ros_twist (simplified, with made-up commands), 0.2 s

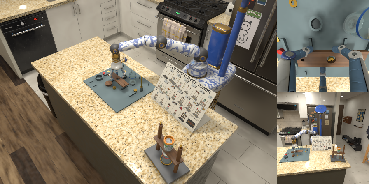R 577 -374 78, 0 0 -100, 51 86 0, 65, tips 0 -38 146, 33 18 146, -40 23 147. Base. Camera 1343 747 1163, -48 -55 -68, -75 66 0

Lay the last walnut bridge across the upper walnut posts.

twist: {linear: {x: 0.039, y: 0.185, z: 0.173}, angular: {x: -0.01, y: 0.00, z: 0.19}}
gripper: {position: 0.049}
thumb: {thumb_x: 0.000, thumb_y: 0.000, thumb_z: 0.000}
index: {index_x: 0.000, index_y: 0.000, index_z: 0.000}
middle: {middle_x: 0.000, middle_y: 0.000, middle_z: 0.000}
cmd_vel: {linear: {x: 0.000, y: 0.000}, angular: {z: 0.00}}
